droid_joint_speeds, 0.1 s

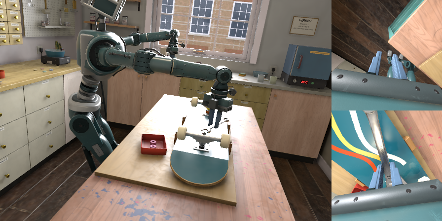R joints 101 65 -107 56 -82 86 133, 488 -570 126, 0 1 -100, 61 -79 -1, 18. L joints 101 51 -86 80 -85 104 -147, 519 329 233, -1 0 -100, 5 -100 0, 26. Torso joints 414. Base. Camera 48 -1445 492, 24 91 -32, 97 -22 10

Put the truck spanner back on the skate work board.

[0.20, 0.02, 0.06, 0.07, -0.08, 0.25, -0.12, 1.00, 0.00, 0.00, 0.00, 0.00, 0.00, 0.00, 0.00, 0.76, 0.000, 0.000, 0.000, 0.00]
